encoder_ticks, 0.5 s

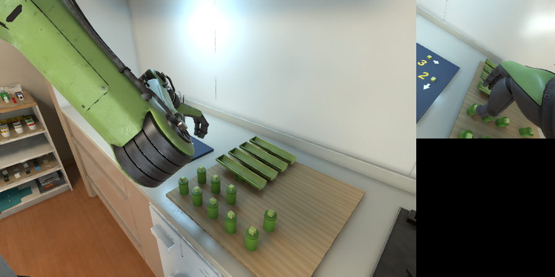R joints -21 40 127 -82 71, 364 -364 194, 6 -2 -100, 68 -73 5, 48, tips 15 15 124, 21 78 126, 4 79 125, -12 79 122. Torso joints 924. Base. Camera -266 -493 532, 87 9 -48, 9 -100 -3
1804,2500,3489,1115,2852,48,15,15,124,21,78,126,4,79,125,-12,79,122,924,0,0,2048

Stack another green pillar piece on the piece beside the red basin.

1564,2722,3532,1034,3295,48,15,15,124,21,78,126,4,79,125,-12,79,122,924,0,0,2048
